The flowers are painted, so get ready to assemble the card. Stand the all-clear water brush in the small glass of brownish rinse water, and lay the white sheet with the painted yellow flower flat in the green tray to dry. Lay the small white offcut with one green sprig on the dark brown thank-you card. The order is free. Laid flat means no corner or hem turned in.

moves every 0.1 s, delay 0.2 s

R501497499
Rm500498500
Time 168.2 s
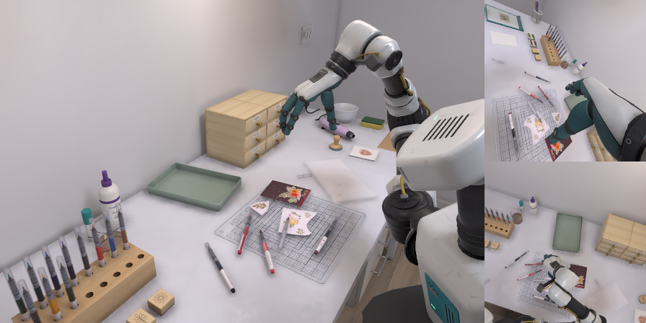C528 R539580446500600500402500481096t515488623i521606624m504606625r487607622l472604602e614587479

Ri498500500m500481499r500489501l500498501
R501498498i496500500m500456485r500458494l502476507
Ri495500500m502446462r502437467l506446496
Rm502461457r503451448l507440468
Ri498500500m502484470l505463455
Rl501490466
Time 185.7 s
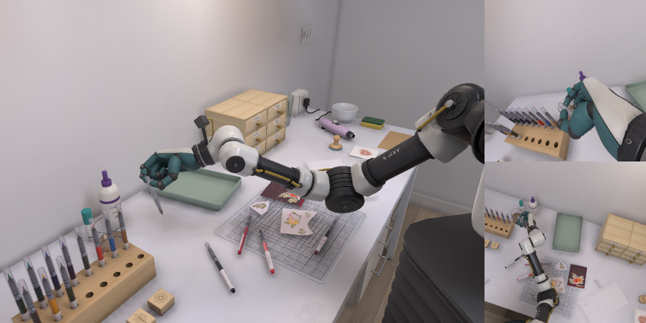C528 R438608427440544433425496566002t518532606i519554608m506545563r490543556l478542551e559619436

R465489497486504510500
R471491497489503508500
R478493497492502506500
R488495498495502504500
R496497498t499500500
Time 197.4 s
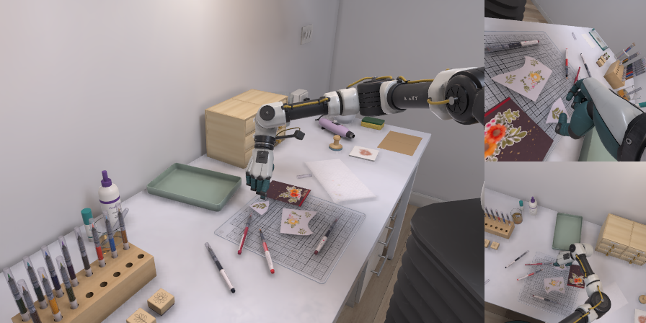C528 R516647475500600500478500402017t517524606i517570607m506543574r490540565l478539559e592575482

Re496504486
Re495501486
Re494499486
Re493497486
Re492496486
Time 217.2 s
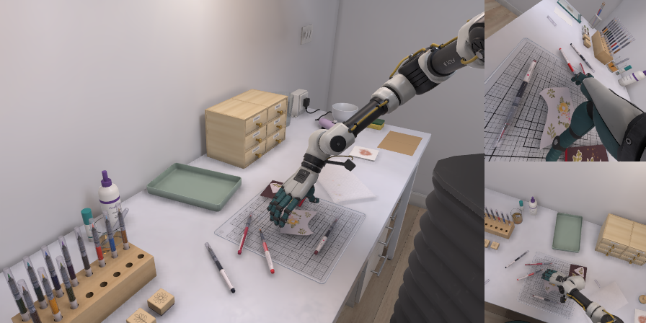C528 R539656457499600499427499432096t515464606i521629607m504630608r487630604l469625583e620559481

R500508499
R500506498
R499502498
R500500499
hold
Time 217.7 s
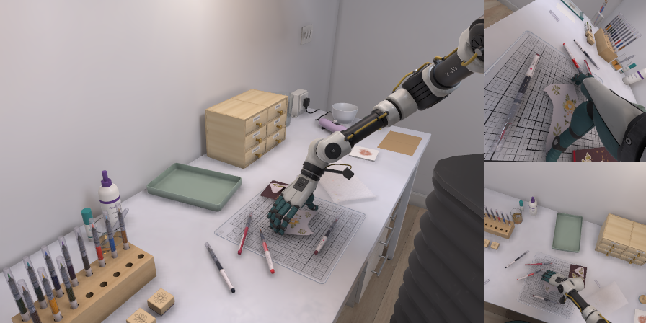C528 R539660456499600499427499432096t515464606i521629607m504631608r487630604l469625583e621565477

hold
R500498499500500500500t500504505i500495505m500493506r500494505l502495506
R500496499499500501500t500512511i500488510m500487511r500488510l503490511
R500495499t500512509m500487510r500489509l502490511
R500496499499500500500t500511508i500487509m500485510r500489508l501489510
R500497499t500510506i500488508m500484509r500489507l501489509
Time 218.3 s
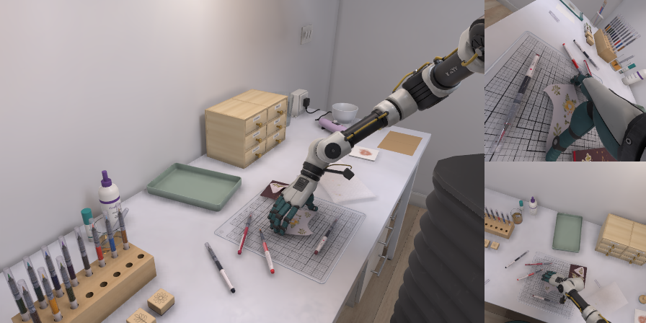C528 R539659456498600498427497432096t515468612i521620615m504625615r487620613l471616593e621563479

R500498499500500500500t500509505i500487507m500484508r500489507l501489507
R501498500t500508505i500484506m500483506r500489504l501488507
R501498500t500508504i500484504m500483504r500489502
R501499500501500498500t500496498m500485503r500488500
R501499500t500493494i500491501m500488501r500494500l500498501
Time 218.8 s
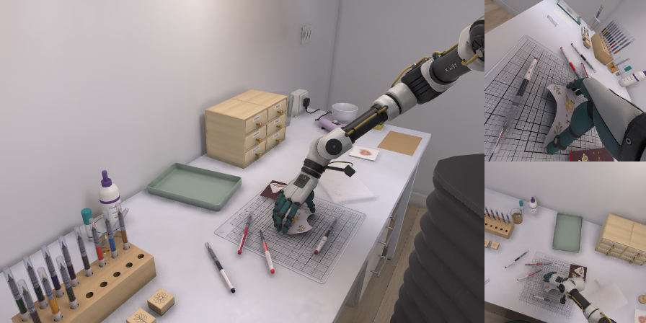C528 R539657456496600497427495431096t515477618i521606624m504611623r488605621l472600604e620560481

R501499500502500498500t500493495m500491501r500496500
R500499500502501498500l500499501
R500499500t500498499m500493501
R500499500501500498500t500502501i500497501m500497501r500496500l500496502
Rt500506503i500494501m500497501
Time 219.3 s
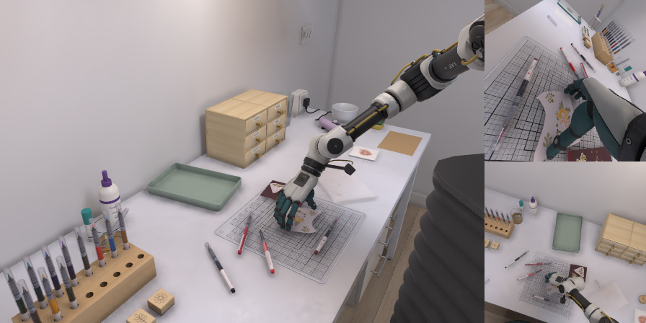C528 R539656456498600498427497432096t515470613i521595625m504600625r488595621l472597606e620559481

R500498499t500510505i500492501m500496501
R501495499
R500490499t500505503r500499500l500499500
R499485499t500504502i500498500m500498500r500498500l500498501
R499482499t500504501i500497499m500497499r500497500l500498501
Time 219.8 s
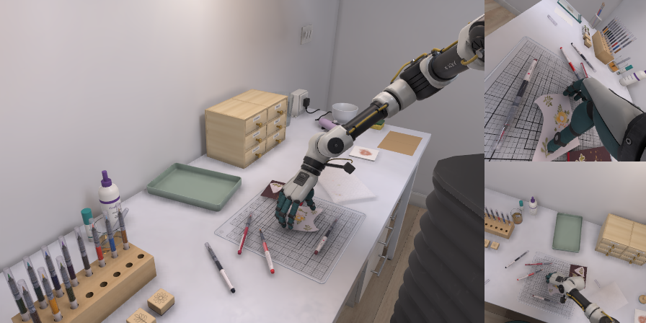C528 R540655457499600499427498432096t515480618i521587626m504596626r488592621l472593608e619556483

R500484498t500497499i500508499m500499500r500504500l500504499
R500488498t500503503
R500493498m500501500
Rt500505503
Rt500512503
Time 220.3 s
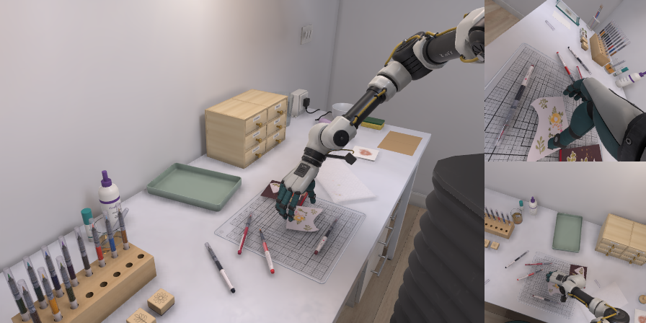C528 R539648457499600499427499432096t515482621i521593626m504594626r488594621l473594608e613544488

Rt500513502
hold
Rt500505500i500501500
R500499499t500494499i500509498m500508498r500508498l499509496
R501500499t499478493i500519492m500524491r500519494l498518489
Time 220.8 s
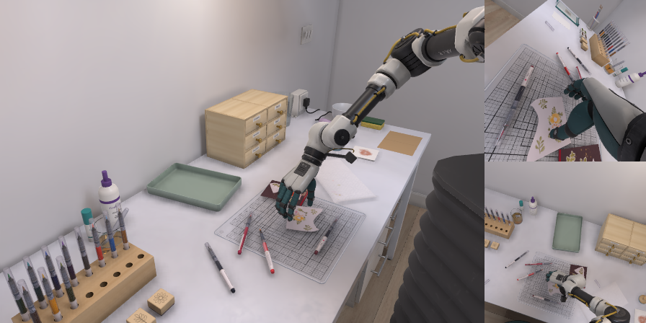C528 R539648457499600499427498432081t515498624i521594625m504594625r488594621l473594607e613544488

R503502500501501500500t500469485i500528486m500532484r500529487l497528478
R504502501t501475486i500526485m500524487r500527485
R504503501500501500500t499488489i500517489m500513491
R504503501t500496495
R504503501500501500500t500498497i500502498l500502497
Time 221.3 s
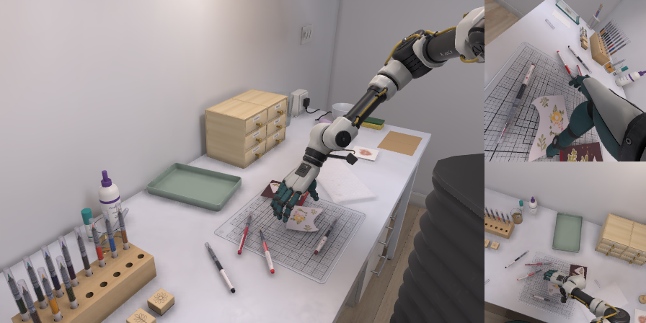C528 R541649458499600499426499432096t515465609i521628609m504628609r488629606l470623586e614545487

R504502502m500501500
R504503502500501500500
R504503501
R504502501500501500500
R503502501
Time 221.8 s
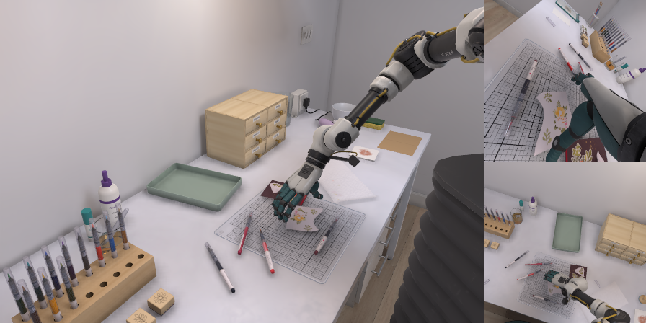C528 R543652460499600499425498434096t515464606i521630607m504631608r487630604l470623586e616546487

R502502500501501500500
R502501499
hold
hold
hold
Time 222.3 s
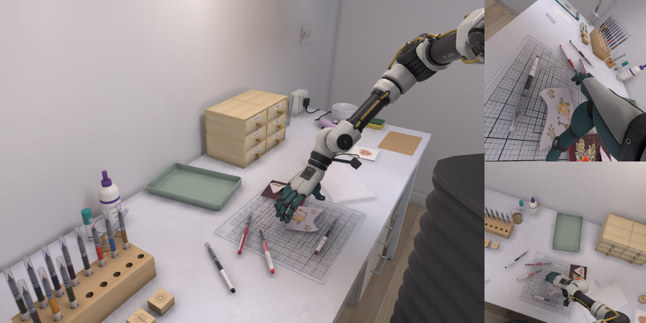C528 R545653461499600499424499435096t515464606i521630607m504631608r487630604l470623586e617547487

R500501498
R500503499
R500506499
R500509498
R500510498
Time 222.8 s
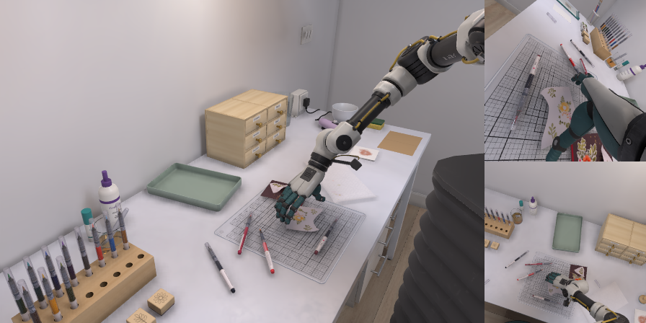C528 R545656461499600499424499435096t515464606i521630607m504631608r487630604l470623586e619550485

R500510498
R500507498
R500504498
R500501499
R500500499
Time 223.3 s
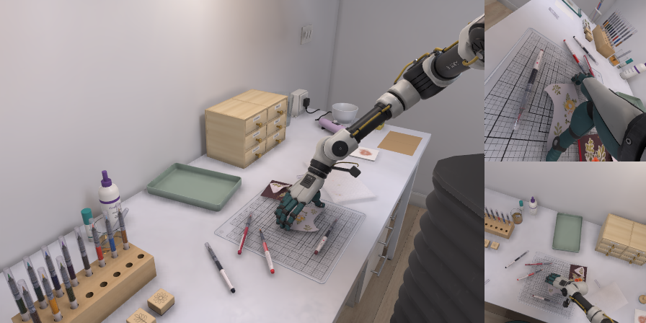C528 R545660461499600499424499435096t515463606i521630607m504631608r487630604l470623586e622559481

R500500499500500499500
hold
hold
R500498499500500500500t500505504i500494505m500493506r500494505l502494507
R500497499499500501500t500513510i500488510m500487511r500488510l502488511
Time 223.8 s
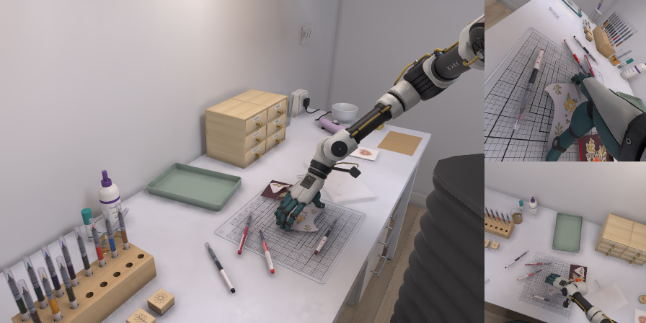C528 R545660461499600499425498434096t515463606i521630607m504631608r487630604l470622587e622559481

R500496499i500488509m500487510r500489509l501488511
R500496500i500487509m500485510r500489508l500489508
R501498500500500500500t500509507i500487508m500484509r500489507l500486508
R500498500t500509506i500487508m500484509r500489507l500489506
R501498500t500509505i500486506m500483506r500489504l500495503
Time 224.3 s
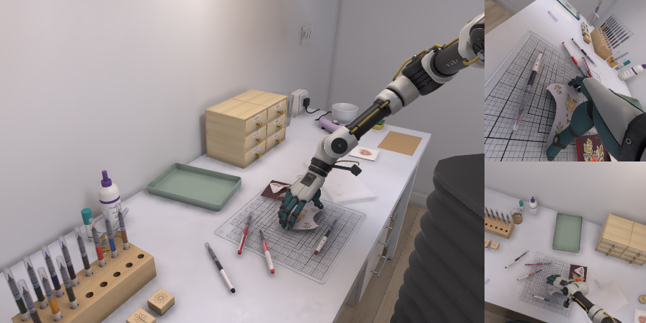C528 R545658460497600497425496434096t515471613i521616619m504621619r488614617l472603603e620555483

R501499500t500510505i500484504m500482504r500488502l500499501
R502499500t500511506i500487503m500483503r500488500l500499501
R502499500502500497500t500512506i500493501r500495500l500498501
Rt500515506i500494501r500497500
R501500500t500517504
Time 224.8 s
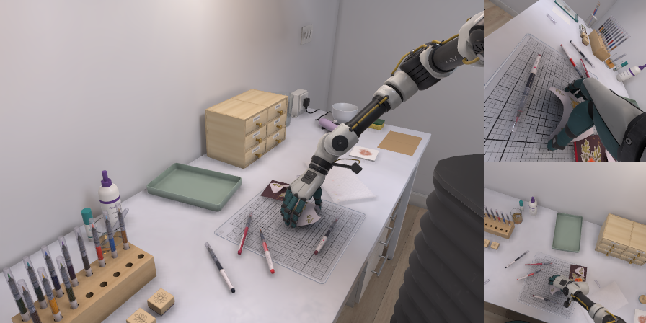C528 R544656460497600498425496434096t515483621i521598625m504605624r488597621l472596606e619552484

R501500501t500515502
R501500500501501498500m500493501
hold
R500500499501500499500m500494500
hold
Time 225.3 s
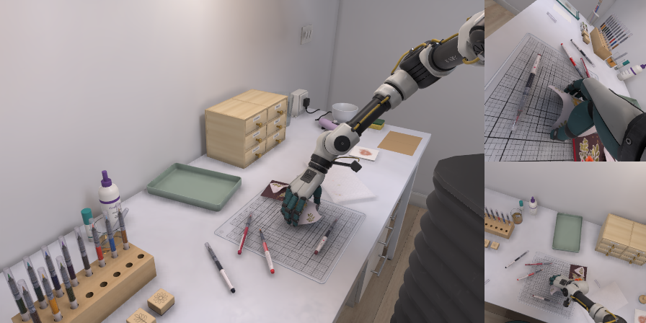C528 R545656461499600499424498435086t514497624i521595625m503600625r488595621l472596607e619552485

Rt500507501i499497500m501498500r500496500l500497501
Rt500512501i499495500m501497501
Rl500497501
Rt500509501r500498500
Rt500505500r500498500l501498501
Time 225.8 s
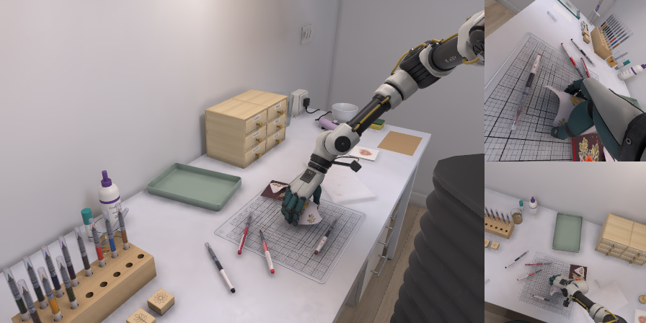C528 R545655461499600499424499435078t515502624i521592625m504598625r488592621l472593608e619551485

Rm500498500r500498500
R501500498t500503500i500499500
R501498498r500498500
R500493499m500498500l500499500
R500488499
R500484498t501500500
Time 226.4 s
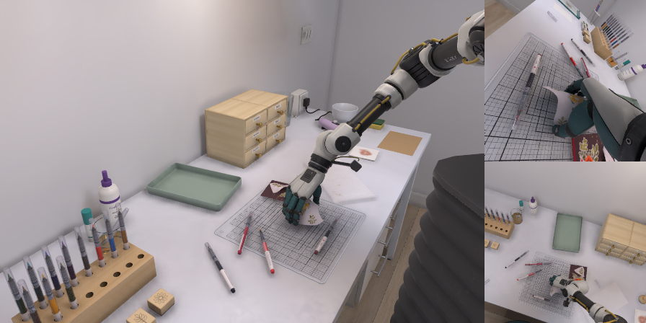C528 R545655461499600499424499435074t514505624i521591625m504596625r488588621l473590609e618549486

R500484497r500499500
R499486497
R499489497t500501500
R500493496
hold
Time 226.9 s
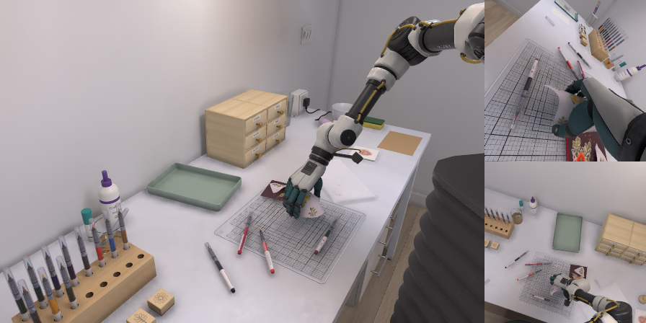C528 R545648461499600499424499435074t515504624i521591625m504596625r488588621l473590609e605533490

hold
hold
hold
hold
R500497495
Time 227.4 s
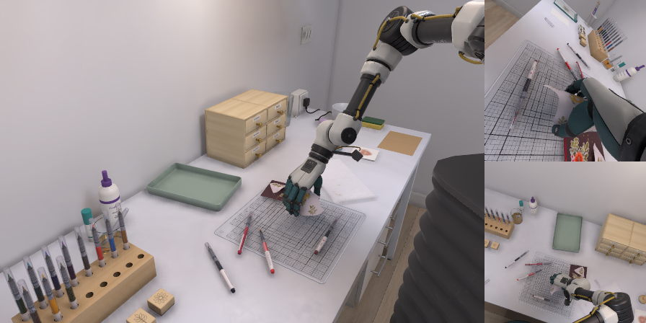C528 R545648461499600499424499435074t515504624i521591625m504596625r488587621l473590609e603531490

R500497494500500500500
hold
hold
R500497496
R494497499500502500500e515513500
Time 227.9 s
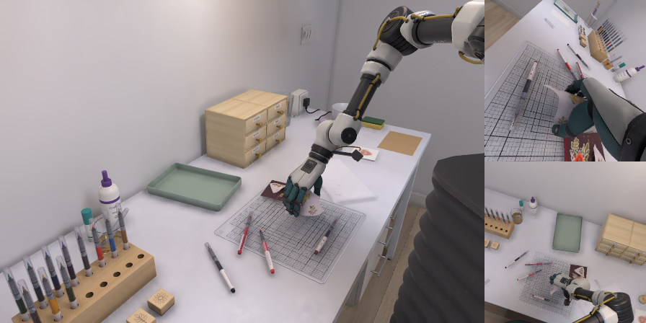C528 R545648461499600499424499434074t515504624i521591625m504596625r488587621l473590609e603531490

R486497502501505500500e526524498
R478496506501508500500e525531495
R471495510500511500500
R465488513500513500500
R462483514500515500500
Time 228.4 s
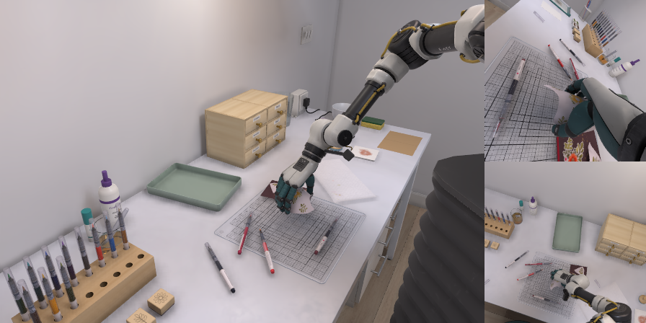C528 R536647464499600499418499443074t515504624i521591625m504596625r488587621l473590609e612543488

R460479516501517500500
R460476517501518501500
R460474516501519501500
R461475516500519500500
R460475516500519500500
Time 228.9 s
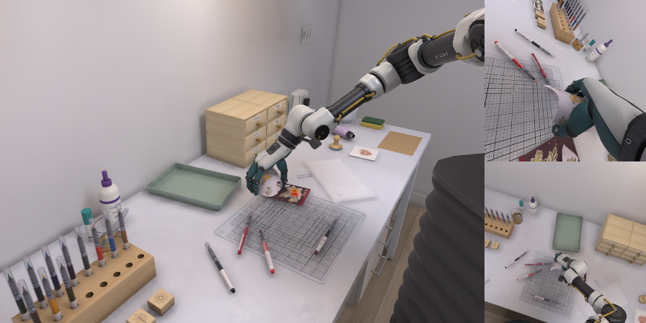C528 R512635474499600500403499475074t515504624i521591625m504596625r488587621l473590609e609551485

R460475516501518501500
R459474517501519501500
R460475517501518500500
R459475517501518500500
R460475516501518500500
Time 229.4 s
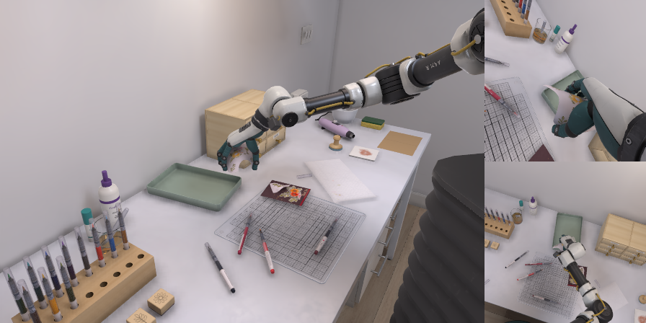C528 R493623483499600500400499506074t515504624i521591625m504596625r488587621l473590609e597566476

R460475516501519501500
R460475517501519501500
R461476516501518500500
R463477515501516500500
R472481511501513500500
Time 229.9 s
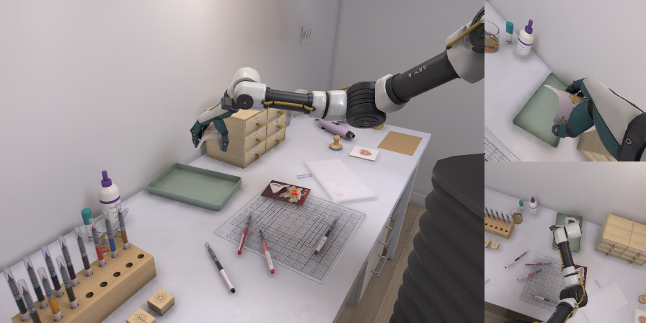C528 R469610493499600499409500542074t515504624i521591625m504596625r488587621l473590609e571570458

R482486507501509500500
R492493504
hold
R502498500501500501500
hold
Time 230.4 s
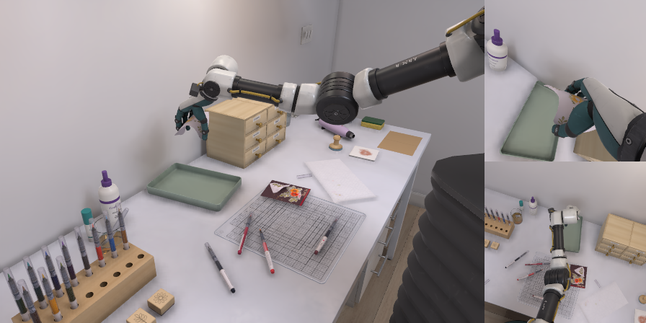C528 R461606496500600500414500551074t515504624i521591625m504596625r488587621l473590609e556563449

hold
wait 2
R503498500
R504498501
R503498501
hold
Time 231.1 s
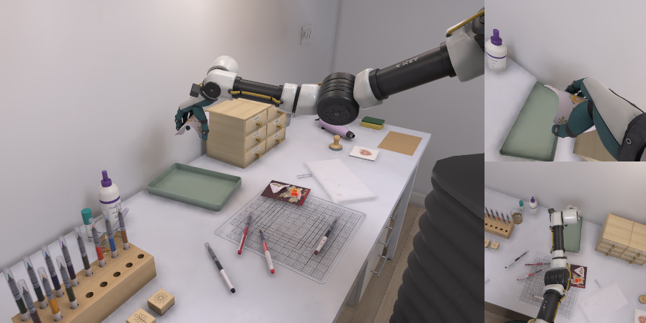C528 R462606496499600500414499552074t515504624i521591625m504596625r488587621l473590609e557564450

hold
hold
R502499499
R502504499e498504500
R502512499e498512500
R502519499e498519500
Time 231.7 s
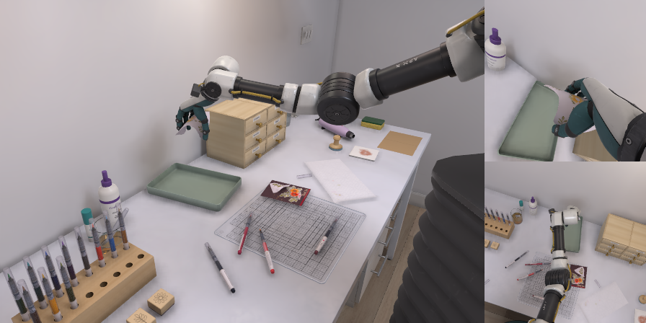C528 R462606497499600500414499552074t515504624i521591625m504596625r488587621l473590609e557564450

R501523499e498522500
R501521499e498522501
R502519499e499522501
R502516499e499520502
R502515499500500500500e498519502
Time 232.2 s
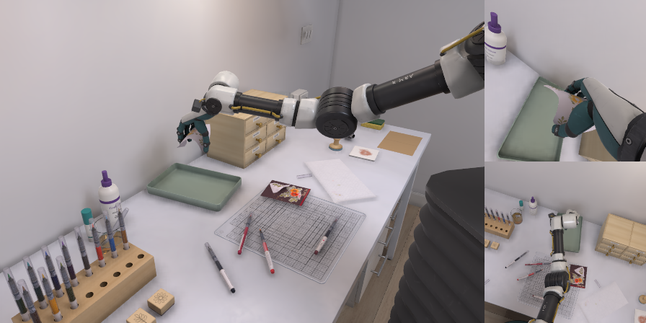C528 R462618496499600500414499552074t515504624i521591625m504596625r488587621l473590609e557576450

R502516499e498520501
R502517499e499521502
R501517499e499521502
R501516499e499521502
R502517499e499522502
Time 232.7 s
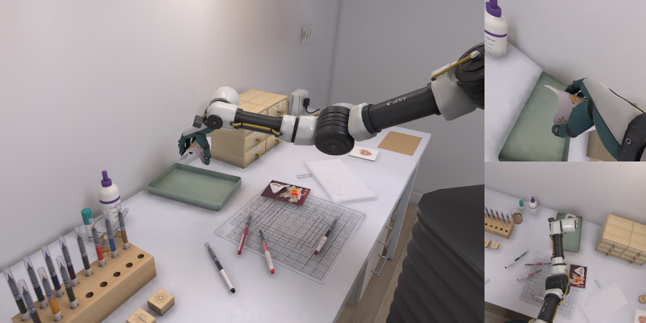C528 R462629497499600500414499552074t515504624i521591625m504596625r488587621l473590609e557588451

R502517499e499522503
R502517499e499522503
R501516499e500521503
R501512499e500521504
Re500515505
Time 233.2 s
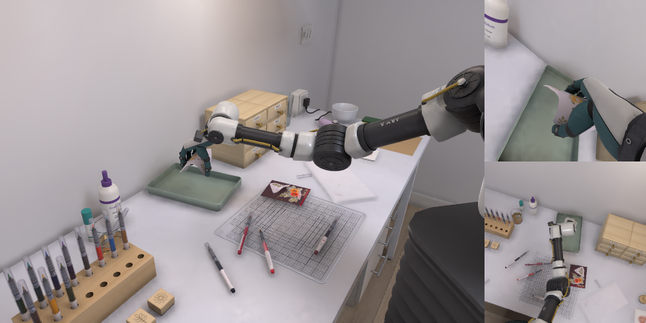C528 R462639496499600500414499552074t515504624i521591625m504596625r488587621l473590609e558600453

hold
hold
hold
hold
hold
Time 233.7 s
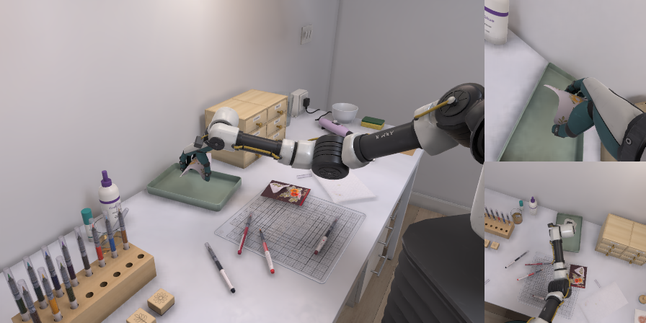C528 R462641496499600500414499552074t515504624i521591625m504596625r488587621l473590609e558604455

R501505499
R502511499
R502517499
R501520499
R501520499
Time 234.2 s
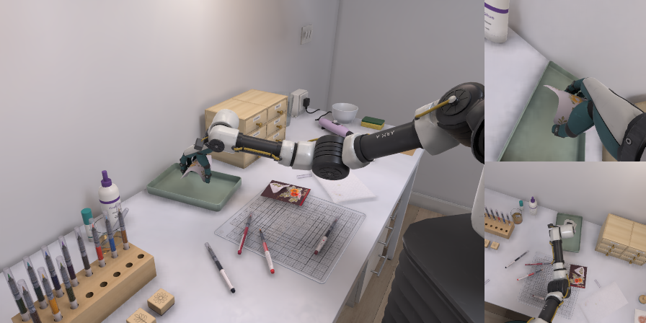C528 R462645496499600500414499552074t515504624i521591625m504596625r488587621l473590609e558605453

R502516499
R502511499
R502507499
hold
R501499499
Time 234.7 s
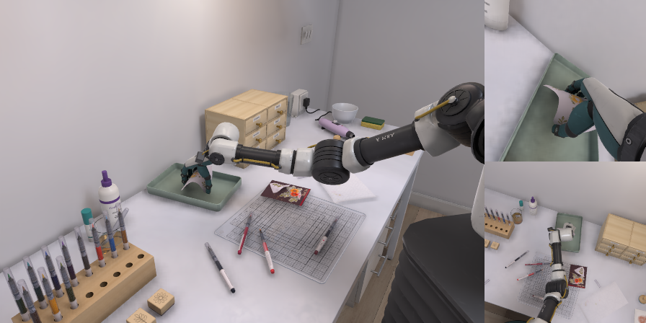C528 R462655496499600500414499552074t515504624i521591625m504596625r488587621l473590609e558607451

hold
hold
hold
Rt500494500i500506499m500505499r500508500l499506498
Rt500481497i500518496m500515497r500520497l499517492
Rt499476493i500523492m500520494r500527494l500520489
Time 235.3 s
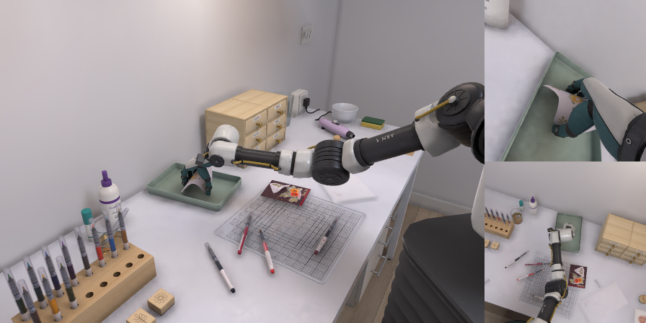C528 R462655496499600500414499552082t515500624i521596625m504599624r488593622l472594607e557607451

Rt500480492i500519492m500516494
Rt499486492i500509496m500509496r500511496
Rt500494497m500503499l500505496
Rt501500500r500502499
hold
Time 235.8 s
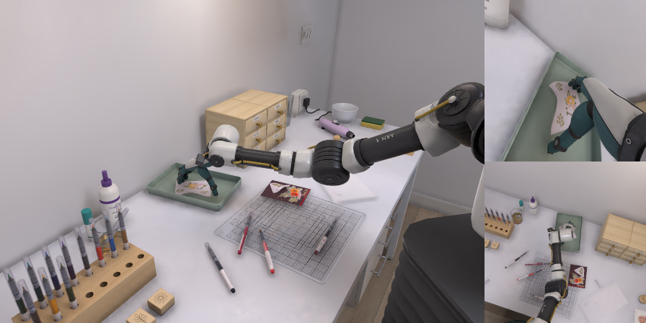C528 R462655496499600500414499552096t514474615i521618617m504618618r488617615l472612597e557607451

hold
hold
R502491499
R502484499
R503476498
R506471496
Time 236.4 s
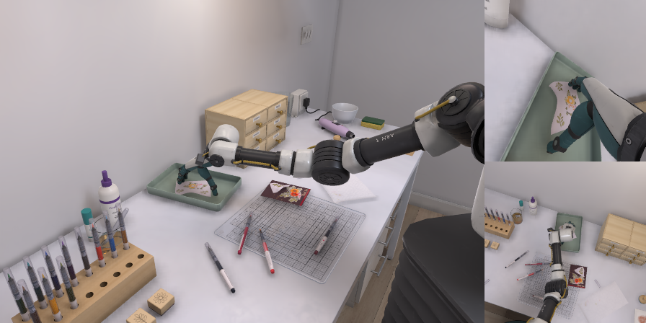C528 R462652496499600500414499552096t515476616i521618617m504618618r488618615l472615594e558607452

R515468491
R523469484
R529470480
R530473478500500500500
R526479481
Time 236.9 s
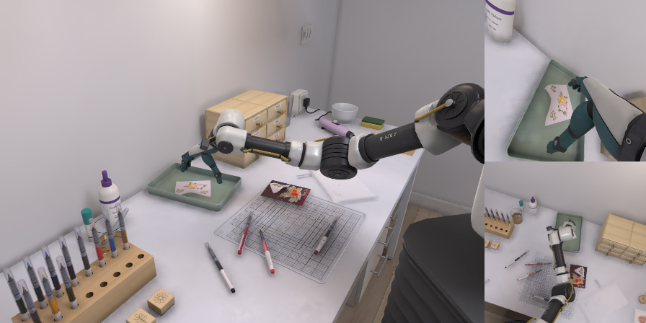C528 R469639492499600501414499552096t515476616i521618617m504618618r488618615l472615594e570607463

R518486486
R509492493
hold
R501498499
hold
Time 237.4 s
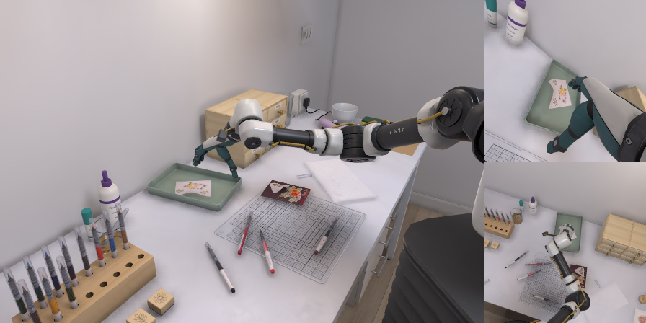C528 R478631485499600501414499552096t515476616i521618617m504618618r488618615l472615594e579602471

hold
hold
hold
hold
hold
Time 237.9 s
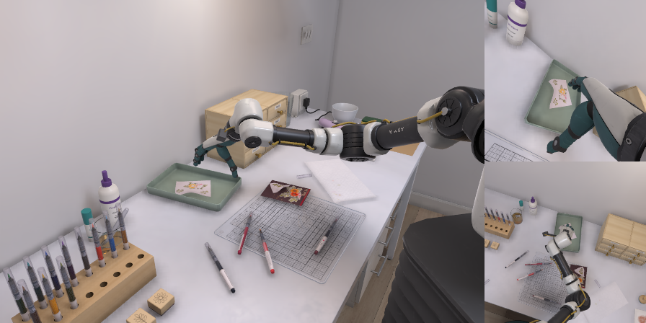C528 R478631485499600501414499552096t515476616i521618617m504618618r488618615l472615594e579602471

hold
hold
hold
hold
hold
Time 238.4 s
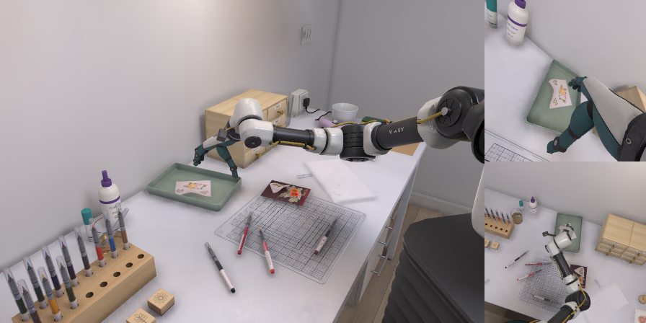C528 R478631485499600501414499552096t515476616i521618617m504618618r488618615l472615594e579602471

done
